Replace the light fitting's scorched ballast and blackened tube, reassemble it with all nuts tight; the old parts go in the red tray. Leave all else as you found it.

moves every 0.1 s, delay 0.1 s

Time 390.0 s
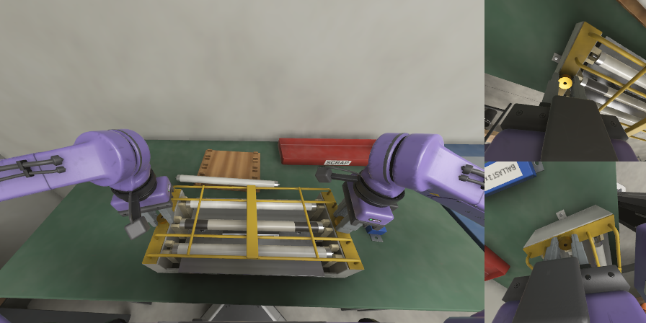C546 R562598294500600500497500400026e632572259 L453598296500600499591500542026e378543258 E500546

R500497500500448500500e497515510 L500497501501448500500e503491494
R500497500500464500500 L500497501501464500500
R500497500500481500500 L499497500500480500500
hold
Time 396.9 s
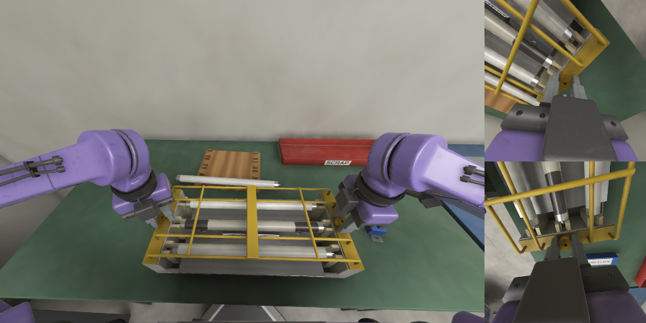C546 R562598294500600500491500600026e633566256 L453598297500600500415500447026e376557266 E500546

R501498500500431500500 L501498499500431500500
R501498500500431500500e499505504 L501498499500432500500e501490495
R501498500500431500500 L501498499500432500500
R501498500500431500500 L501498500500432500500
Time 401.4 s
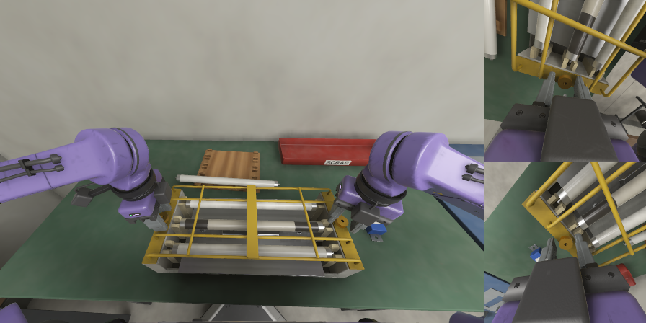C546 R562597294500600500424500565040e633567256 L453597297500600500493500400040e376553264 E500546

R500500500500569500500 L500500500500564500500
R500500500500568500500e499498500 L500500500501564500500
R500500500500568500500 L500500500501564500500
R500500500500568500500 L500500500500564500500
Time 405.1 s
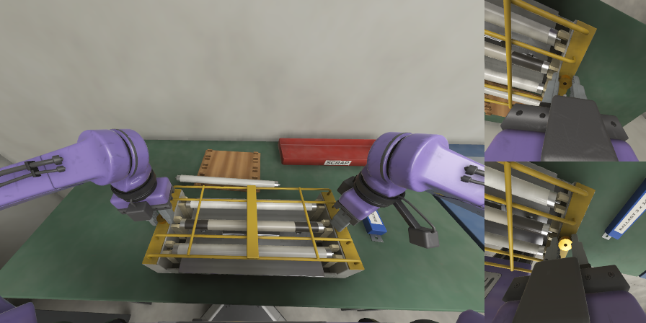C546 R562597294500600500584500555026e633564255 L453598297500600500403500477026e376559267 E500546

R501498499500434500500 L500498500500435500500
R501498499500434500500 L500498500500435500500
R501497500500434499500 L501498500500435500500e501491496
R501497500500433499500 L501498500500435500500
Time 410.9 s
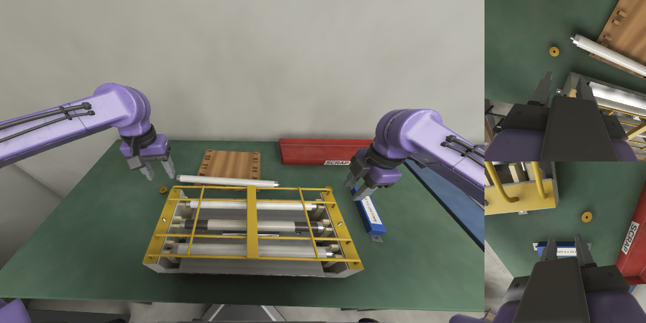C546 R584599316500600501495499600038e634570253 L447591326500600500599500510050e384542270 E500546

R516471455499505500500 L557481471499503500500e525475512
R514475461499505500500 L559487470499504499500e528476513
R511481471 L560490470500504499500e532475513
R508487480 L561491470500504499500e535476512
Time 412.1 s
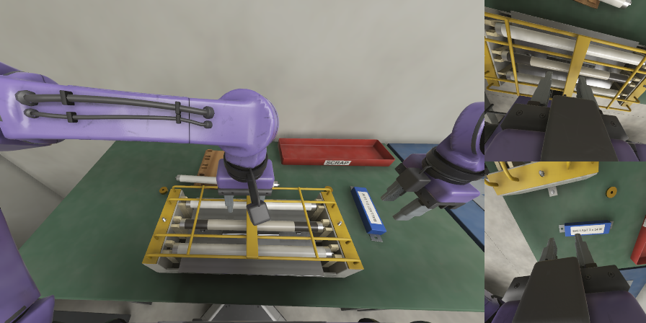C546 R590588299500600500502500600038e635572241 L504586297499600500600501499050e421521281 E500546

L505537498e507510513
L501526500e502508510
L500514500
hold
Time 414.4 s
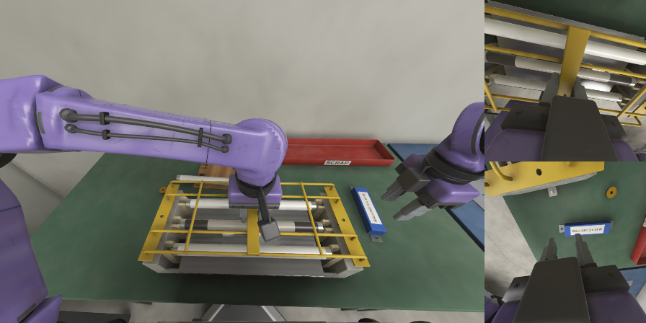C546 R589588299499600500502500600041e636572240 L507593296500600499600500498028e425522284 E500546

R471501498 L482480505501506500500e480503496
R457502498 L466480510500512500500
R445503498 L450485516500517500500
R437503498e489484546 L441493519500520500500e446523493
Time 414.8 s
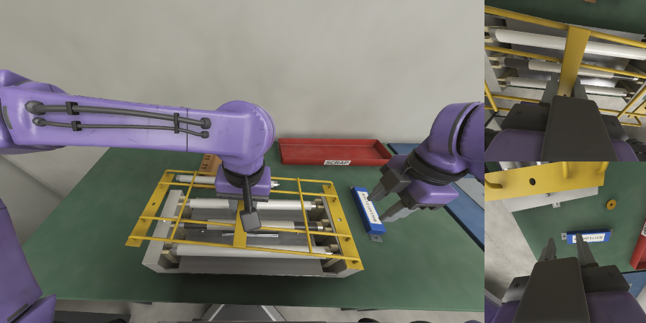C546 R577588298500600500502500600041e634568249 L498586299500600500599500485028e415524282 E500546

R434503497 L436500520500521500500e444530492
R433503497 L435503520500521500500e445534489
R433504497 L435505520500521501500e449534484
R433504496 L435505520500521501500e454534481
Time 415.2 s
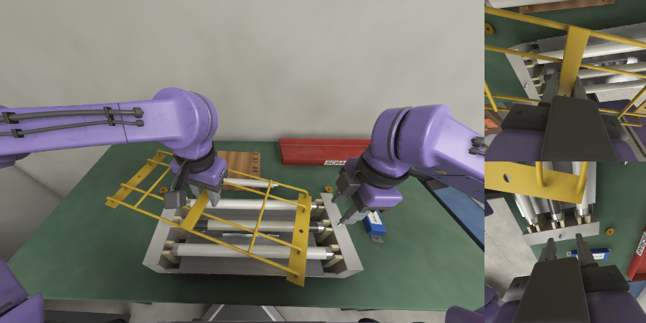C546 R557589298500600500502500600041e630563262 L479587305501600500593499462028e400532280 E500546

R433504496 L435505520500521501500e458534478
R433503496 L435504520500521501500e462534476
R433504497 L435505520500521501500
R434506497e444488545 L435505520500522501500
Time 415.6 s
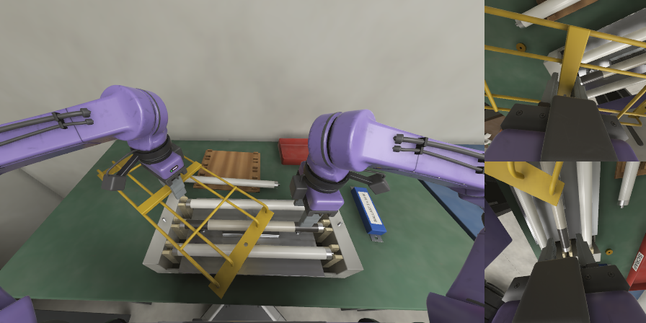C546 R534591296500600500502500600041e617557282 L456589312501600500579499439028e385545273 E500546

R435511497e443493540 L436504520500522501500
R440518497e444501535 L436504520500521501500
R455528498e459510526 L436504521500521501500
R473535498e476520518 L435505521500521501500
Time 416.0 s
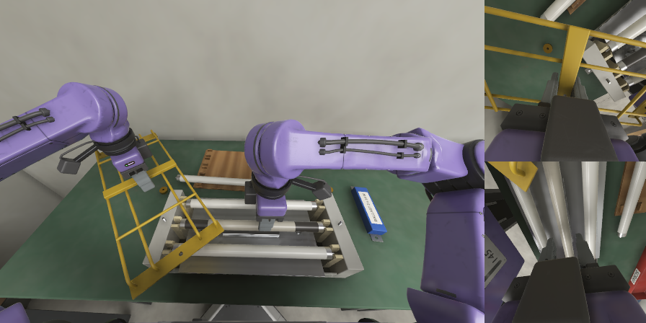C546 R510596296501600500502500600041e593554299 L431591320501600500556499417028e375558262 E500546

R489533499e490520510 L436507520500521500500
R498524499e498516505 L438510520501520500500
R500513500e501509502 L440518518501520501500
R501505500500500500460e501505501 L444528517501518501500
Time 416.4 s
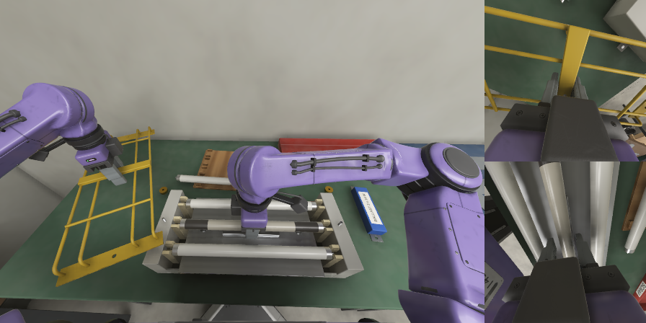C546 R507605295500600500502500600041e591559302 L412594326501600500536499407028e372563258 E500546

R500501500500500500500 L453540514500515501500
L464549511500511501500
R500495499 L477551507500508501500
R500490499 L487547503
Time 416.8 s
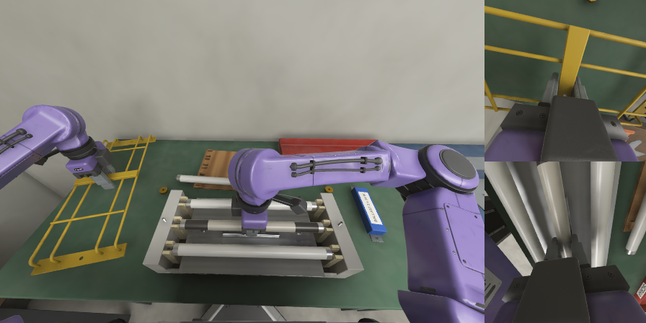C546 R507606295500600500502500600025e591560302 L395611332500600500517500401028e370570253 E500546

R500484499 L495534501
R501479499 L499521499
R501478499 L501509498
R501475499 L501504498500500500518
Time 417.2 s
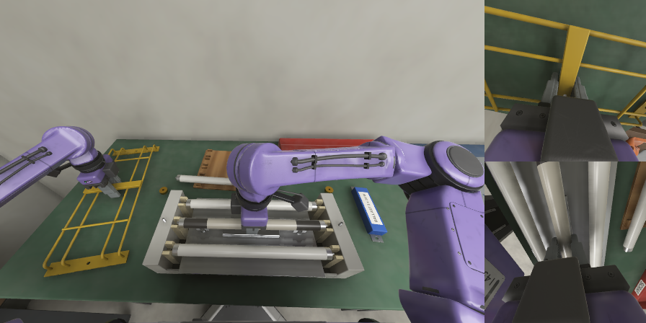C546 R507602295500600500502500600025e591556301 L394621332500600500516500401028e369572252 E500546

R500481499e498494499 L501502499
Re499498500
hold
R500505501
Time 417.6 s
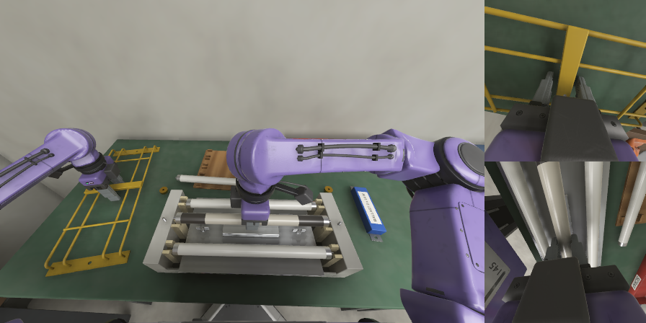C546 R507597295500600500502500600025e590554301 L394621332500600500516500401046e369572252 E500546

R501505500
hold
hold
R500500500
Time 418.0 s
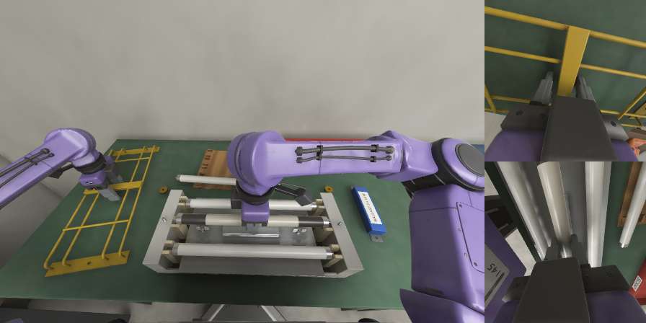C546 R507598295500600500502500600025e590555301 L394621332500600500516500401046e369572252 E500546

hold
R500499500 L500499500
R501494500 L500493500
R503487503 L500485500
R512480511 L502470499
R524477521 L504457498
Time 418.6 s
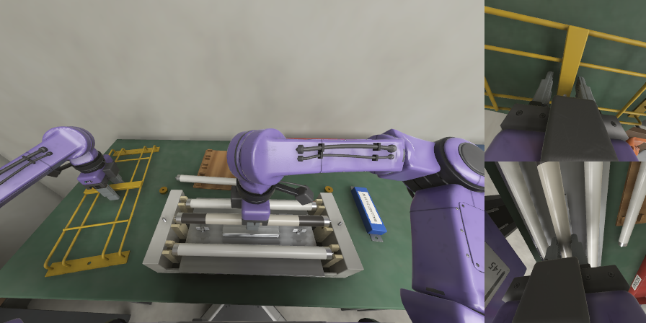C546 R508595296500600500502500600025e592553300 L394618332500600500516500401046e369571252 E500546

R537482531 L514448494500501500500
R545490539e535509483 L526447489500501500494
R549498543e534517484 L540455482500502500500
R550503544e532520484 L550466478499503500500
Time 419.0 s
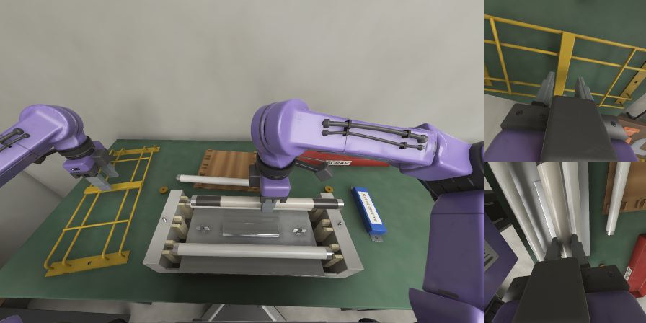C546 R518590305499600500502500600025e600553295 L398603330500600500515500401040e370568254 E500546

R550506544e528519484 L557479474499503500500
R550506544e524518485 L560487473499503500500
R550506544e519515487 L562493471
R550506545e516515489 L562496471499503500500
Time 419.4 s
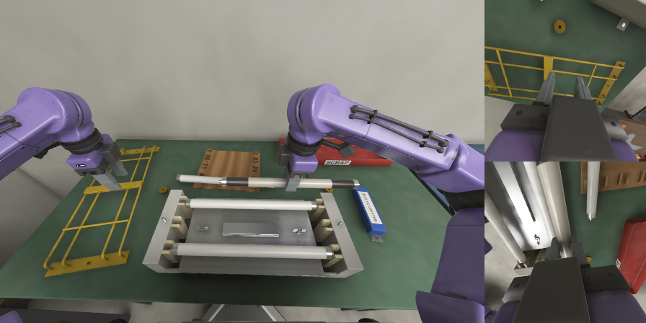C546 R535591320499600499502501600025e610560290 L416593322500600500512500401040e371564256 E500546

R550506545e513515491 L563497471
R551507545 L563497471500503499500e512485523
R551507544 L563497471500503499500
R551507544 L563498471500503499500
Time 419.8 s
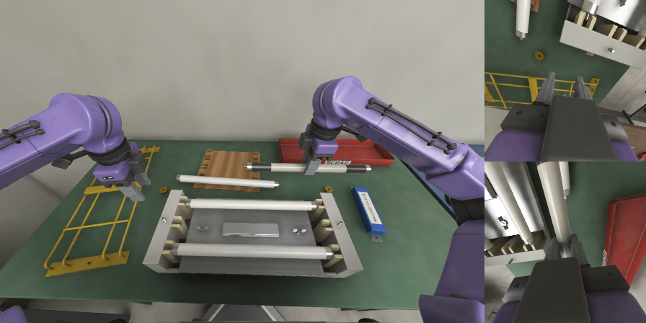C546 R553593336499600499502501600025e615565287 L437592312499600500509500400040e374558262 E500546

R550506544 L563498471499503499500
R550506545 L563497471
R549507545 L563497471499503499500e535472533
R549509544 L563497471e540473533
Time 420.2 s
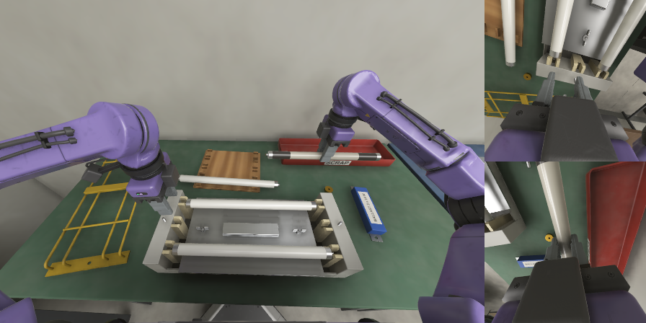C546 R572596353499600499502501600025e615569287 L461591301499600500505500400040e385547275 E500546

R548514544 L563498471500503499500e545474532
R546520542 L563498471500503498500e550475530
R541531537 L564499471499503498500e554475527
R534541531 L563502471499503499500e558477524
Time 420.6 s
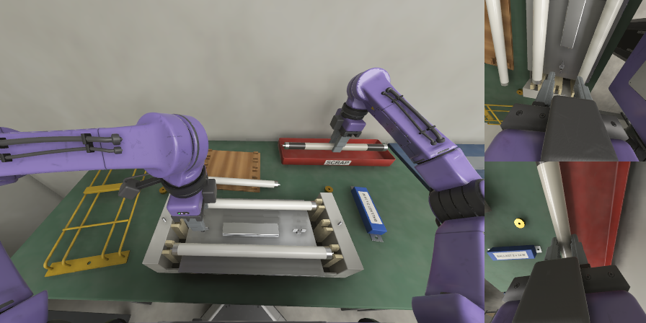C546 R589601368499600499502501600025e609573292 L483590292499600501502501400040e402537286 E500546

R523547520 L561510472499503499500e560484523
R512546511 L556520474e558493521
R503536504e502513497 L540532481500502498500e543504519
R499524502 L523540489e527512517
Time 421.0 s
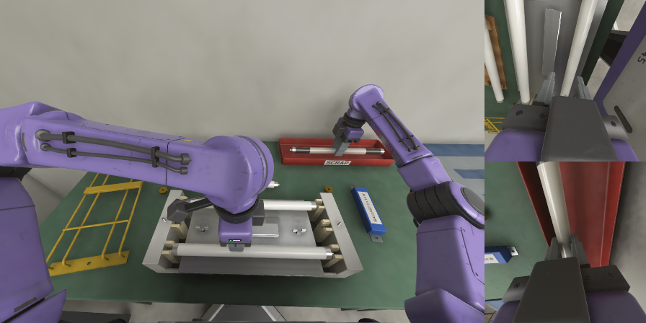C546 R597614375500600499502501600025e607579294 L501593283499600500499500400040e418533291 E500546

L509536495e513515514
R498504500500500500510 L502526498
L501514499
hold
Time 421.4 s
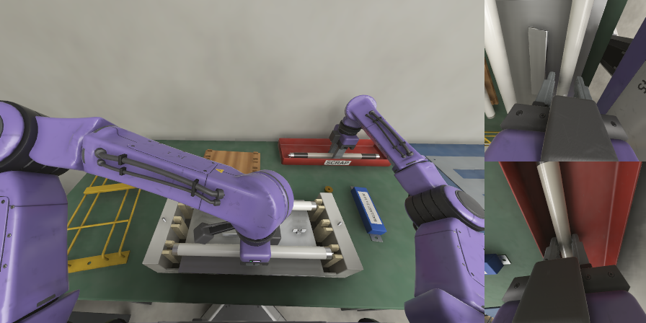C546 R597621375500600500502500600035e608581293 L507605281500600500498500400040e426537297 E500546

hold
R500500500
L499500500500500500460
hold
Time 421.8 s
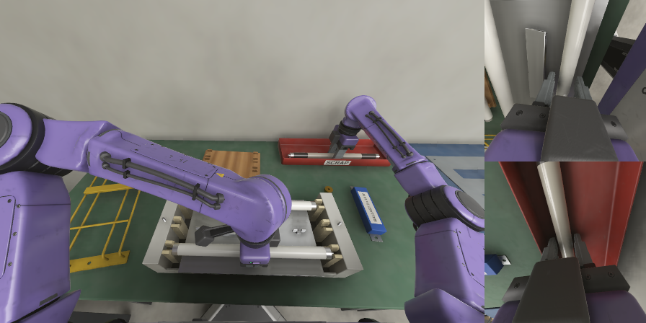C546 R597621375500600500502500600035e608581293 L507606280500600500498500400040e425537297 E500546

L500500500
hold
L500499500
L500495500
L500490500
L500484500
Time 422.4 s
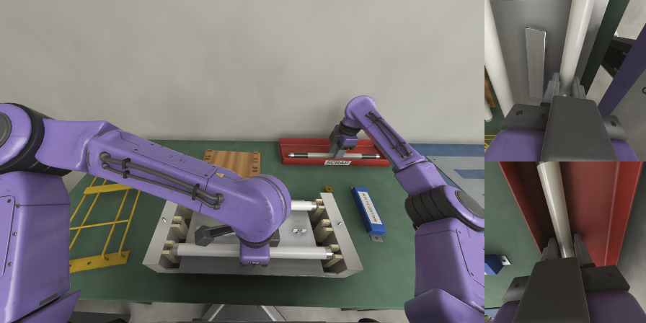C546 R597621375500600500502500600035e608581293 L507606280500600500498500400025e425537296 E500546

L500480500
L500480500
L500479500
L500484500
